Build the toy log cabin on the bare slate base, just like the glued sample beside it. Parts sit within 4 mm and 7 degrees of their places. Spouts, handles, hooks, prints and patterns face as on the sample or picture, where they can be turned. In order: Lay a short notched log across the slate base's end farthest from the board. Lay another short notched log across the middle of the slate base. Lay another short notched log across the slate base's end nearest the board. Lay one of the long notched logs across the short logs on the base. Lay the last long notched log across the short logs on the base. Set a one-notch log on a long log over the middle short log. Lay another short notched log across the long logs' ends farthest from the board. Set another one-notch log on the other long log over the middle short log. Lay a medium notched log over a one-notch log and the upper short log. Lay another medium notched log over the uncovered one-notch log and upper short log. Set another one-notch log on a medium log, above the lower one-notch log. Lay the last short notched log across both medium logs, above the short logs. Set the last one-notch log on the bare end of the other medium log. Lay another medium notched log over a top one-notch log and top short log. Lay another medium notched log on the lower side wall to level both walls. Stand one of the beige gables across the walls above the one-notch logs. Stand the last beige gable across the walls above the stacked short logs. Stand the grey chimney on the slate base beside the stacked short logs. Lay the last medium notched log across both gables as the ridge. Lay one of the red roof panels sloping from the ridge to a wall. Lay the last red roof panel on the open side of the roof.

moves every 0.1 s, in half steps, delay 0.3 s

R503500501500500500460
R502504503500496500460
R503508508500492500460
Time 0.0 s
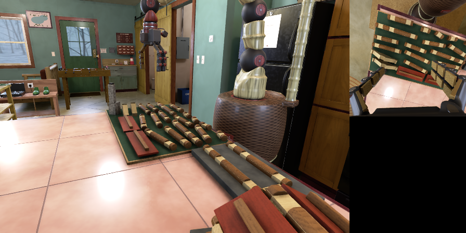C517 R467521502500600500568500427132e560408521

R503516520500484500500
R502524529500472500460
R502532537500466500460
R499534540501462502460
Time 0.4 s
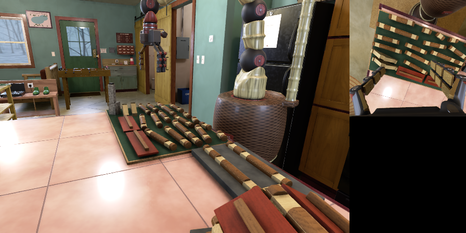C517 R467522503500600500571500430125e559408521

R499536540501462502460
R499536540500462500460
R501536539500462500460
R499536540499462503460
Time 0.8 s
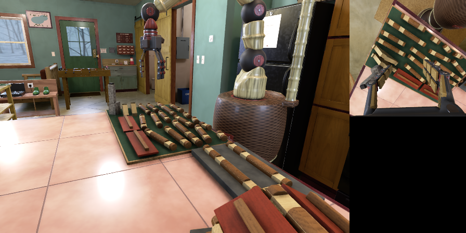C517 R466529511500600500587500451089e557409523

R501538539501460502500
R500538542501460502500
R499538540500462500500
R499540540500462500500
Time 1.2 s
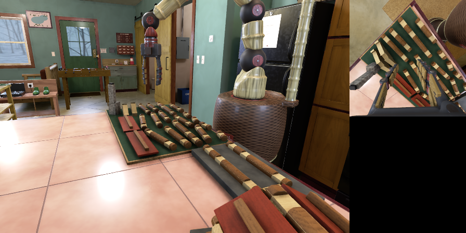C517 R466537520499600499597500477053e554411525

R499542540501462502500
R501542539501462502500
R501546539501462502500
R501548539501462502500
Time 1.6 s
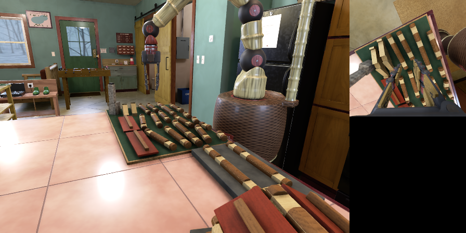C517 R465545528500600499600500506036e549413528

R501548535500466500500
R502548529500470500500
R501540521501480502500
R504530510
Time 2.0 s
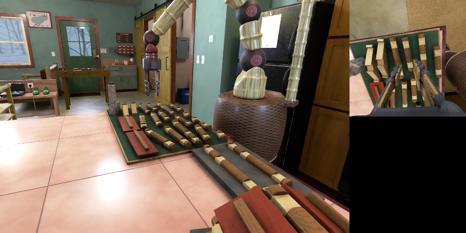C517 R464555537500600499594501533036e543417531

R504516502501498502500
R504508500
R503504501
R503502501500500500500
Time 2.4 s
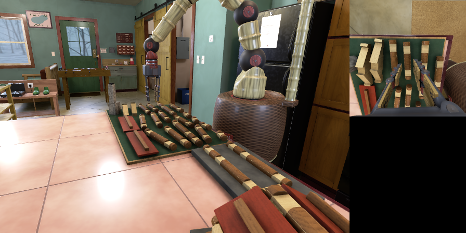C517 R464562540500600499590501544036e538421534

hold
hold
hold
hold
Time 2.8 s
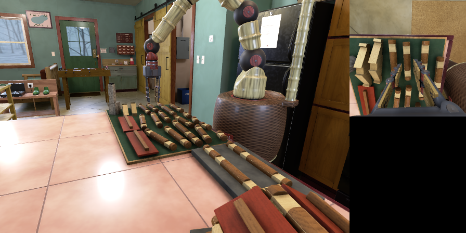C517 R464563541500600499589501545036e538421534

R504502500
R506502499
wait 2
R503502501
R501514502
R500530500
